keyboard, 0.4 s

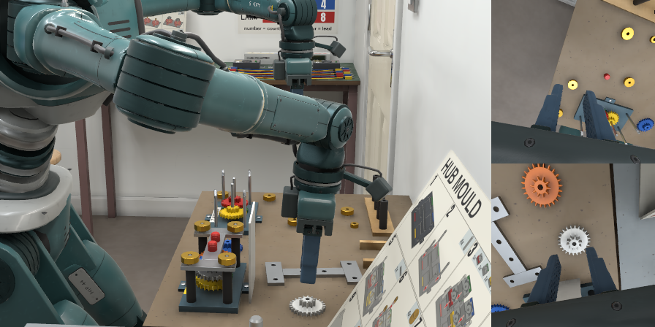R 86 423 915, -8 100 1, -8 0 -100, 34. L 99 313 1389, 0 100 -1, 3 -1 -100, 28. Base. Camera 485, 0 28 96, 100 1 0

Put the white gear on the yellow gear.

R> d1 f1 s1 L> d40 r18 w34 q3
